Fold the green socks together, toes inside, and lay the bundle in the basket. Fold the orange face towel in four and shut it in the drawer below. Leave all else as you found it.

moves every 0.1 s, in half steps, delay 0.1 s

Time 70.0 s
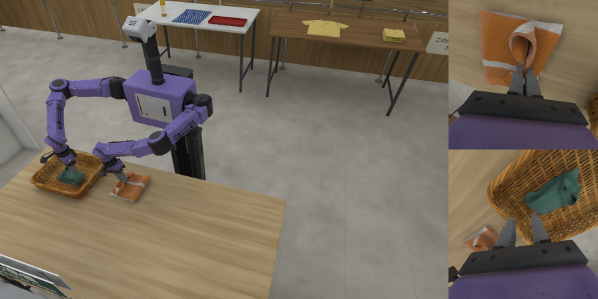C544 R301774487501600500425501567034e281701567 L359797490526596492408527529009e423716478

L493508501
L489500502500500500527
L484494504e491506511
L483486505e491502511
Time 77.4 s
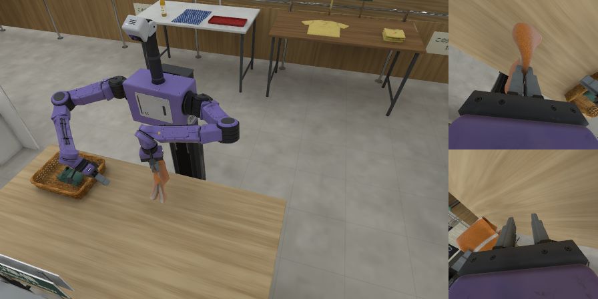C544 R346779472562577488440557556034e285712555 L414747465500600500401500489010e498691468

B500500456
B500500449
L497500500 B500500443
R499500501 B500500437
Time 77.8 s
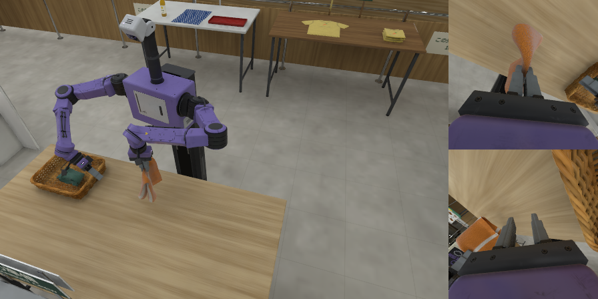C544 R334779482560577480447557563034e284712572 L401747466500600500400500501010e484691459

L499500501500502500500 B500500431
B500500426
B500500423
L499498501 B500500420
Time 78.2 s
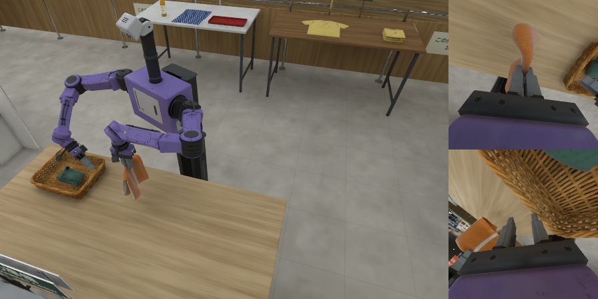C544 R317779501555577469461557572034e286712599 L379748472500600500402500521010e460691448

B500500418
B500500417
B500500417
B500500418
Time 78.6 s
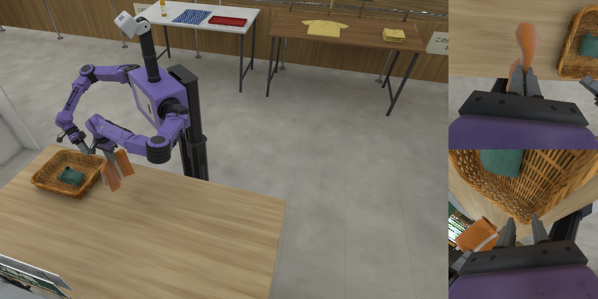C544 R303779527546577456480557580034e297712630 L356747484500600500410500545010e428691441

R501500501 B500500420
B500500423
B500500426
B500500431
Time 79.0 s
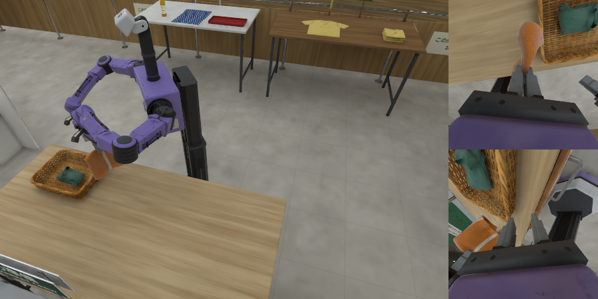C544 R296779556534577446500557582034e314712657 L337747501500600500424500565010e397691442

B500500437
L501500499 B500500444
B500500451
R500498497 L503500497 B500500458
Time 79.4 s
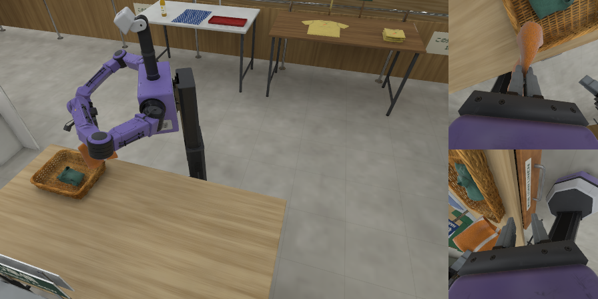C544 R295779580523577441516557581034e332712675 L325747518500600500438500578010e372691448

B500500466
R500500497 B500500474
R500500497 B500500483
L500498497 B500500492
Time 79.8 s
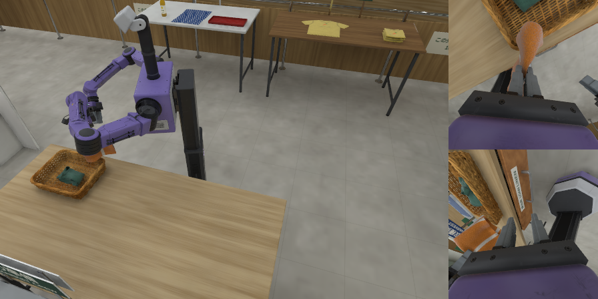C544 R296779593516577439524557578034e344712683 L320747528500600500446500584010e359691454

R500500497
hold
L501500499
hold
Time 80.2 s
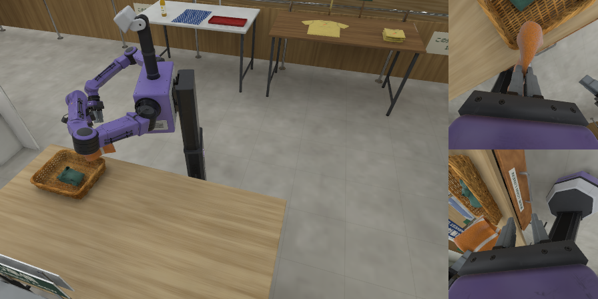C544 R297779594516577438525557578034e345712684 L319747529500600500448500585010e358691454

hold
hold
R505524487 L500500500500494500500
R508550473 L500500500500484500500
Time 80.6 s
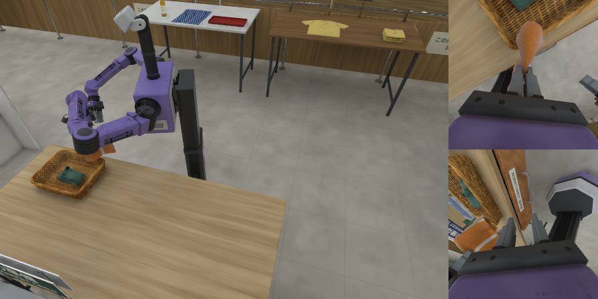C544 R297779594516577438525557578034e345712684 L319747529500600500448500585010e358691454

R513582458 L500498500500474500500
R514600450 L500498500500466500500
R517612444 L500500500500462500500
R518616440e474560445 L500500500500460500500
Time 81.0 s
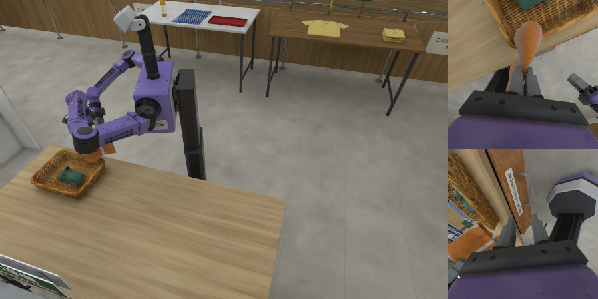C544 R298791588516577439525557578034e341716679 L319747529500600500437500578010e358689454

R518616440e478566441 L500500500500458500500
R520614441500500500497e484570438 L501500499500458500500
R516598450 L500498500500460500500
R513578461 L500500500500462500500
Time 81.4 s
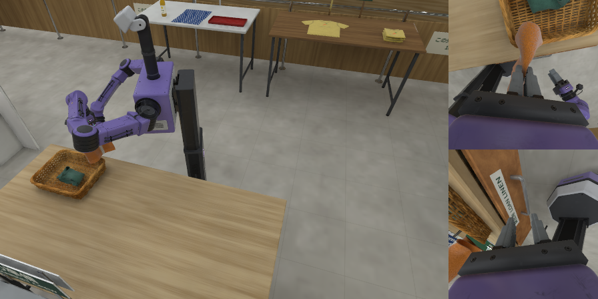C544 R301811578517577438525557578033e337727669 L319747529500600500420500560009e358687455

R507546478500500503500 L500500500500468500500
L500498500500474500500
L500498500500484500500
hold
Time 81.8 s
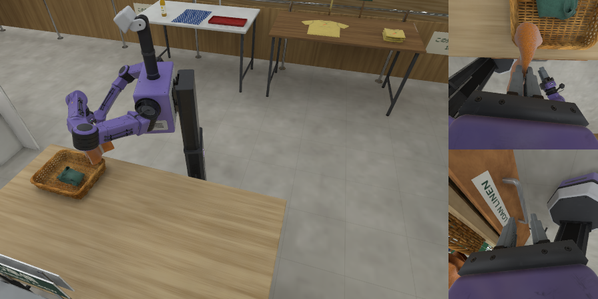C544 R303821573516577438525557578031e336734663 L319747529500600500410500543009e359686455

R500500500
hold
hold
hold
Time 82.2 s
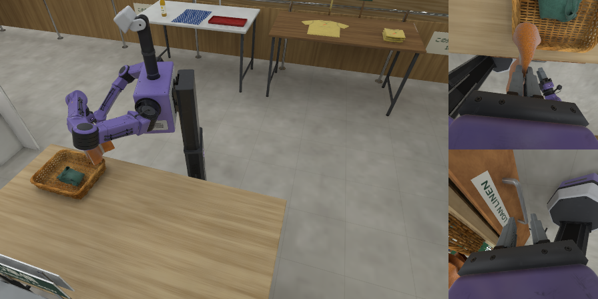C544 R303821573516577438524557578031e336734663 L319747529500600500408500540009e359685455

hold
hold
hold
hold
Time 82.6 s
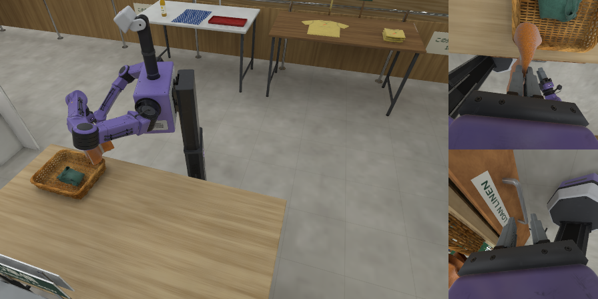C544 R303821573516577438524557578031e336734663 L319747529500600500408500540009e359685455

hold
hold
hold
hold
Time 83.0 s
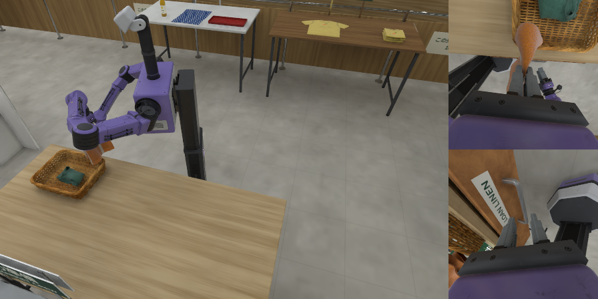C544 R303821573516577438524557578031e336734663 L319747529500600500408500540009e359685455

hold
hold
hold
hold
